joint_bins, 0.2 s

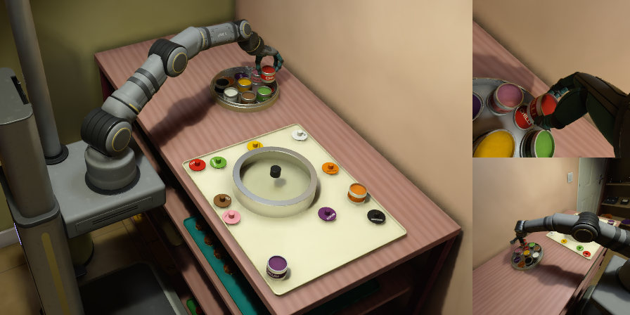R joints -24 59 -5 46 -24 39 44, 694 208 87, 10 -1 -100, 99 -11 10, 43, tips 13 10 105, 17 65 105, 3 66 105. Torso joints 524. Base. Camera -244 -1098 1141, 40 62 -67, 86 -50 5

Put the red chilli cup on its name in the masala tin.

128 136 128 120 128 131 127 89 128 129 128 128 127 128 128 128 128 128 128 128 128
